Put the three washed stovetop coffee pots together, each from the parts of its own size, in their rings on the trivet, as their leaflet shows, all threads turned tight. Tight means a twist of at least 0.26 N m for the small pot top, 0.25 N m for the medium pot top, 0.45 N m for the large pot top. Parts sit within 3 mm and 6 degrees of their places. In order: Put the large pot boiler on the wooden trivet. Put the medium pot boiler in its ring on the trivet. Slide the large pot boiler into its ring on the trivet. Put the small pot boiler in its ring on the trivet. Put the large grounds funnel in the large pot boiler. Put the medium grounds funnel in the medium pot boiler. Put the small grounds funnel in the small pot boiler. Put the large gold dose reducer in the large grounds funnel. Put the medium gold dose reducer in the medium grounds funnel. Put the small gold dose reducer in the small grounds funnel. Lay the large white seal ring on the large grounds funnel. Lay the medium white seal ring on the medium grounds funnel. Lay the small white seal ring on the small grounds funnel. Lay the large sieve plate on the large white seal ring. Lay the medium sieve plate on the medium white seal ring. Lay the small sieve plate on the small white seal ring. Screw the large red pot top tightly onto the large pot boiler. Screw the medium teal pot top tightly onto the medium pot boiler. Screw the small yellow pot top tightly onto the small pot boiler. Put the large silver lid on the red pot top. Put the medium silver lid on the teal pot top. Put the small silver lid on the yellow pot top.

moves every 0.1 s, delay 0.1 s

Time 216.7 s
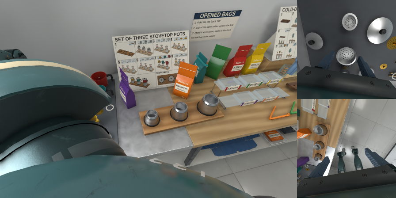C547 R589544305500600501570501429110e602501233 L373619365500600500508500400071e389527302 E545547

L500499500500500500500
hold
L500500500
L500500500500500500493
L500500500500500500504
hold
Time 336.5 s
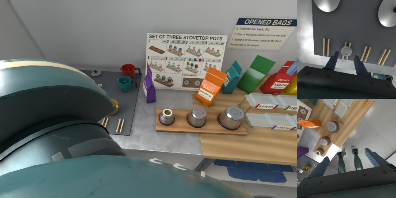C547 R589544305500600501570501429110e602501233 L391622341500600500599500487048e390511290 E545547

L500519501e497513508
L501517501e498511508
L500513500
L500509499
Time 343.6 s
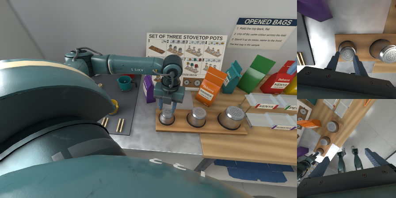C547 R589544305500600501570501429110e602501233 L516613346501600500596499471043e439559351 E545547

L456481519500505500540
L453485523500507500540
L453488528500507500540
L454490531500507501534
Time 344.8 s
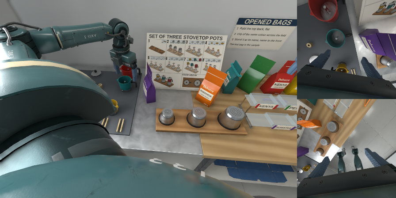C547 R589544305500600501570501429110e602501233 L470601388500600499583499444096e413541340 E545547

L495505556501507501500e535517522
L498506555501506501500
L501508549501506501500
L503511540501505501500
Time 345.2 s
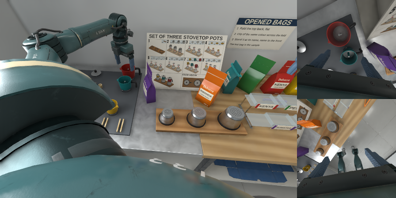C547 R589544305500600501570501429110e602501233 L467603411500600499577499436096e427548348 E545547

L504512528501503501500
L503511517501502501500
L502506508
L501502502
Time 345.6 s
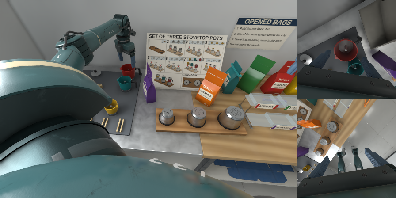C547 R589544305500600501570501429110e602501233 L467608424500600499573499432096e443551354 E545547

hold
hold
L501509501
L500518501
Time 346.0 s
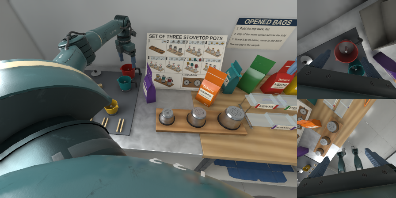C547 R589544305500600501570501429110e602501233 L468608425500600500573500431096e443551354 E545547

L500521500
L499518500
L500514500
L501510500
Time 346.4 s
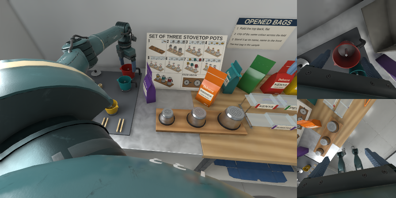C547 R589544305500600501570501429110e602501233 L467617425500600500573500431096e445555354 E545547

hold
L500502500
hold
L500500500500500500460
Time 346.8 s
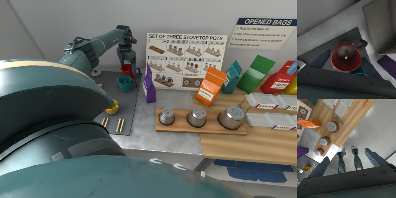C547 R589544305500600501570501429110e602501233 L468619425500600500573500431096e445555354 E545547

L500500500500500500460
L500499500500500500460
L500500500500500500460
L500500500500500500490
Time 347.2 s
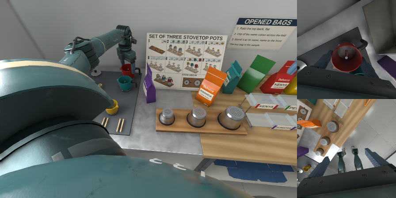C547 R589544305500600501570501429110e602501233 L468619425500600500573500431083e445555354 E545547

L500500500500500500490
L500500500500500500490
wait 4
L500489500
L499477499
L495463497
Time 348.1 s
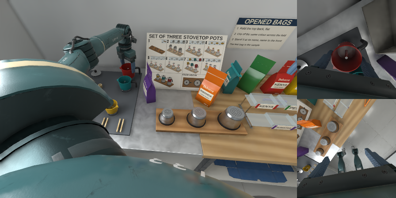C547 R589544305500600500570501429110e602501232 L467615424499600500573500431083e444554354 E545547

L491453494
L485449489500500499500
L481451483
L477456476
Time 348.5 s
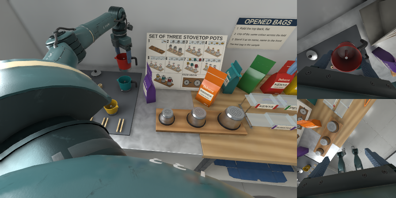C547 R589544305500600501570501429110e602501233 L463597421500600500573500431083e436548352 E545547

L475462469
L477469461
L481476455
L489482450500499500500
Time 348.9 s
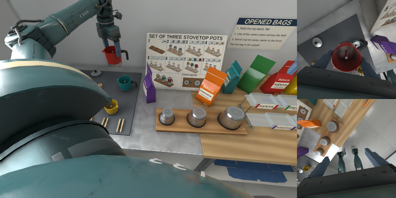C547 R589544305500600500570501429110e602501233 L453582407500600501573501431083e419542344 E545547

L499487447499497500500
L510491446499496499500
L519494448499496499500
L527495452499496499500
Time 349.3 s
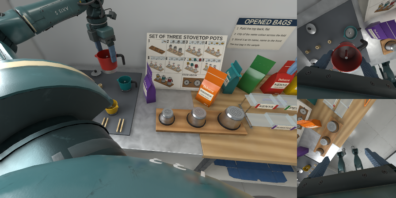C547 R589544305500600500570501429110e602501233 L454577385500600501576501435083e404534331 E545547

L534495456499496499500
L540495460499496500500
L544495463499497499500
L547495466499497499500
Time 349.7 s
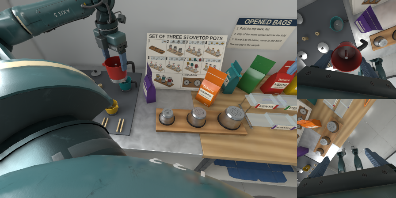C547 R589544305500600501570501429110e602501233 L468575367499600501579501439083e403533330 E545547

L548494470499496499500
L550494473499496500500e540519535
L552494476499496500500e548516535
L552494478499496499500
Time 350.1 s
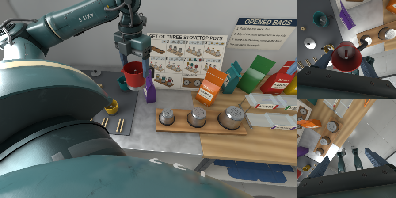C547 R589544305500600501570501429110e602501233 L489573354499600500582501443083e416540342 E545547

L552494480500496499500e554506526
L553495483500496500500e553496522
L554496485500497500500e552484517
Re501499500 L554497487500497499500e549479511
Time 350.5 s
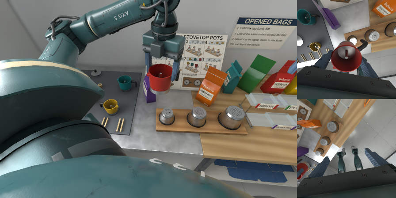C547 R589543305500600501570501429110e602501233 L511570347499600500586501448083e439542354 E545547

L554498488500496499500e548476506
L554500490500496499500e550484503
L555500493500496499500
L555503494500496499500
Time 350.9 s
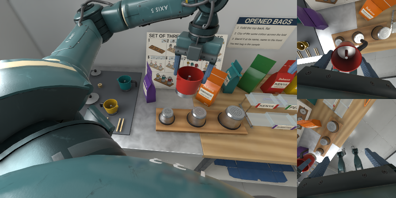C547 R589544305500600501570501429110e602502233 L535570342499600501588501453083e461534357 E545547

L555507495500496499500
L555509496500496499500
L554512498500497499500
L553516499500497499500
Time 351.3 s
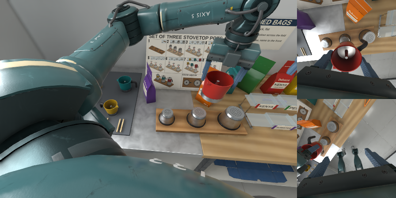C547 R589544305500600501570501429110e602501233 L561574340499600501591501459083e489534352 E545547

L552520500500497499500
L549526502500497499500
L545530503500498499500
L537533503
